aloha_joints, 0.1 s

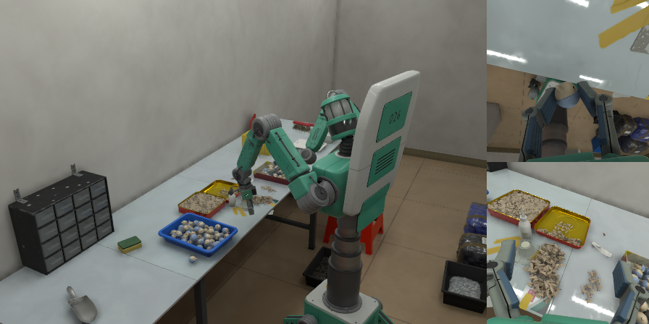R joints 131 18 34 130 6 53 138, 537 -93 347, 83 38 -41, 42 -91 0, 116. L joints 136 -6 8 107 14 -36 40, 451 174 228, -15 -14 -98, 66 -75 1, 29. Torso joints 234. Base. Camera -859 1689 1346, 61 -69 -39, -75 -66 -1
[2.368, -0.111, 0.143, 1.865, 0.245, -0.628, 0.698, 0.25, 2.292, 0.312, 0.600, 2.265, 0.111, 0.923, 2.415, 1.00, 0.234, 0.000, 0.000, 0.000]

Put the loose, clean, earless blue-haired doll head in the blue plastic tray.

[2.415, -0.074, 0.107, 1.855, 0.198, -0.691, 0.649, 0.21, 2.291, 0.311, 0.600, 2.263, 0.113, 0.921, 2.415, 1.00, 0.234, 0.000, 0.000, 0.000]
